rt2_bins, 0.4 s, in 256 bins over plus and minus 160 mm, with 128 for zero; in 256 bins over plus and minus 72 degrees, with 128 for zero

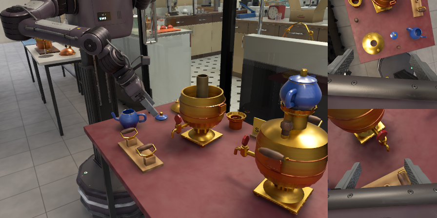R 610 -129 183, 28 48 -83, 87 -50 0, 84. L 343 261 462, 33 -28 -90, -42 -90 13, 110. Base. Camera 1295 -607 540, -73 56 -40, 62 78 -4

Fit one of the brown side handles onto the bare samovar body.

0 95 118 123 127 129 98 61 128 128 128 128 128 128 0 128 128 128
